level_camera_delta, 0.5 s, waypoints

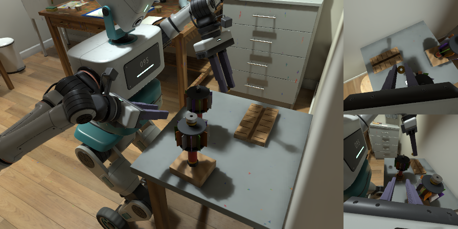R -71 469 621, 60 54 59, 70 -1 -71, 36. L 150 468 737, 29 90 -32, -74 0 -67, 26. Base. Camera 652, -4 61 79, 100 7 0

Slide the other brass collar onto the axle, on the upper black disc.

R500500500 L411462501500509500474 B500500500
